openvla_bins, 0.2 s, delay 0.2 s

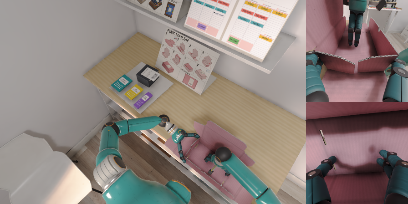R 348 350 1137, 14 49 86, -72 -55 43, 102, tips 0 -60 145, 12 61 145, -12 57 147. L 228 268 1174, 72 69 -7, -66 66 -35, 126, tips 0 84 139, 12 -85 139, -12 -85 139. Base. Camera 1190, -9 -54 -84

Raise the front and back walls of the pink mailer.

128 127 125 128 128 128 123 128 146 127 128 115 129 128 114 128 128 128 128 128 128 128 255 128 128 128 128 128 128 128 128 128 128 128 128
